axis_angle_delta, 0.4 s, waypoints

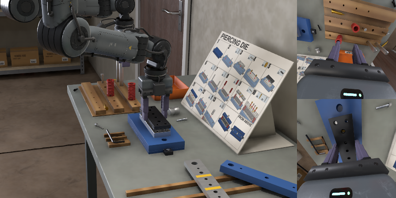R 344 -4 68, 0 1 -100, 100 0 0, 52. L 325 300 155, 0 0 -100, 0 100 0, 40. Base. Camera -58 -1219 605, 28 89 -35, 96 -29 1

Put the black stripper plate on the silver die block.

right position: 0.0 0.0 -0.2; gripper: 4.2
left position: 0.0 0.0 0.0
base: 0.0 0.0 0.0
